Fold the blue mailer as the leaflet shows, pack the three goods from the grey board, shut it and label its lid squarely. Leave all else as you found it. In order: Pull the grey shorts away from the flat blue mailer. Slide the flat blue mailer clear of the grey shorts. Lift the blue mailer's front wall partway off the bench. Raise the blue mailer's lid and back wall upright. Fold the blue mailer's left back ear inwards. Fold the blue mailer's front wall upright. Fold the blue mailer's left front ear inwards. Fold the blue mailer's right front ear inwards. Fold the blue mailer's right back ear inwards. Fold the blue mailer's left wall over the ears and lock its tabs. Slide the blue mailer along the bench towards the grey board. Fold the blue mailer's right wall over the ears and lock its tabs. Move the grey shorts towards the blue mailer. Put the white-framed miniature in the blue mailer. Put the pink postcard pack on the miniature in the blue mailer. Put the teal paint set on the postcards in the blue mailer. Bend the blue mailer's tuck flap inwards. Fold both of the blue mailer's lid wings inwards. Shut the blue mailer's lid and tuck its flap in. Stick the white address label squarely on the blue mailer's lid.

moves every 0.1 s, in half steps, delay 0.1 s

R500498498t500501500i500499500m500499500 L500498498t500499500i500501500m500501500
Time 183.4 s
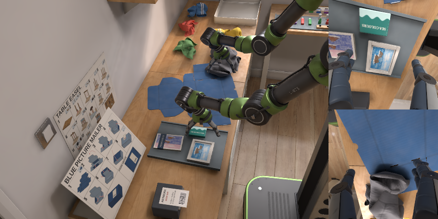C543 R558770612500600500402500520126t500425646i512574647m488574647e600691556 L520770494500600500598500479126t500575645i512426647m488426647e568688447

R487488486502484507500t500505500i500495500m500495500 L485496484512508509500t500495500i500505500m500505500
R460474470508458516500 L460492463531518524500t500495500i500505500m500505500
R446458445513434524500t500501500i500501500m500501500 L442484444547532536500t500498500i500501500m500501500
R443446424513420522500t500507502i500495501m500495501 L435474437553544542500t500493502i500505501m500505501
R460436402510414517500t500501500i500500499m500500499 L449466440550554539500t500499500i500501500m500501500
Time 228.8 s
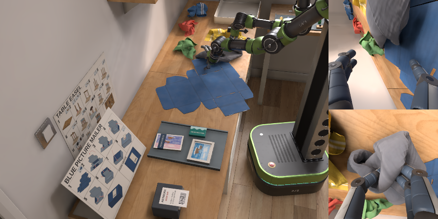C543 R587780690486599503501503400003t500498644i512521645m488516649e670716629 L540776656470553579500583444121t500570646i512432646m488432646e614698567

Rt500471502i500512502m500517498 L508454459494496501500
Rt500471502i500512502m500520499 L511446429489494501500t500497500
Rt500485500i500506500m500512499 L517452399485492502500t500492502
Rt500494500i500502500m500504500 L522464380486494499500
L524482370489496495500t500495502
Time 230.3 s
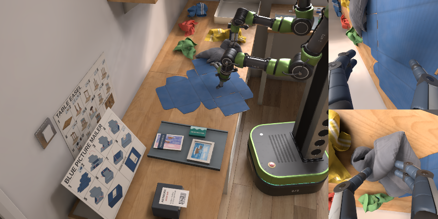C543 R587772690486599503501503400050t500466645i512533647m488533647e670715629 L550773604474565571512575435120t500569646i512432646m488432646e639715537

R502432499
R502454499
hold
hold
hold
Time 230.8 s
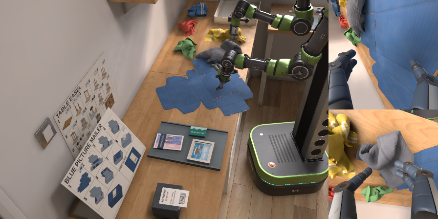C543 R586761690486599503501503400050t500466645i512533647m488533647e670716629 L550775604474565571512575435120t500569646i512432646m488432646e639715537

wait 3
L502498499
hold
L502498499
L502498499
hold
hold
R469498468490492500500t500505500i500495500m500495500
R437498437482486500500
R409498411473480500500t500505500i500495500m500495500
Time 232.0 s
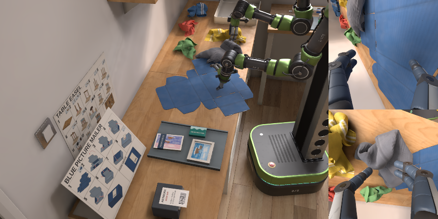C543 R584761688486599500503501400046t500468646i512531647m488531647e669716630 L550775604474565571512575435120t500569646i512432646m488432646e639715537

R400500403469478501500t500501500i500499500m500499500
R396500402467478500500t500507499i500495499m500494499
R397498400467476500500t500502500i500497500m500497500
R397496400467476500500t500507499i500495499m500494499
R397496398467476500500t500499500i500499500m500500501
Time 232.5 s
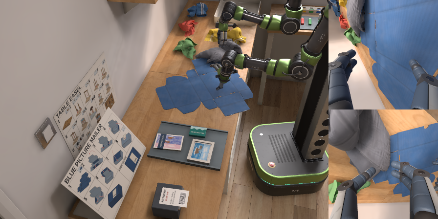C543 R564762669488597478518480404034t500474645i512526646m488525647e656717637 L550775604474565571512575435120t500569646i512432646m488432646e639715537

R397498400467478502500m500501500
R401502399467478502500 L502500499
R418518397465482500500 L506506493502500500500
R442538393466484498500 L511514490504502501500
R464558388465488493500i500501500 L511522490
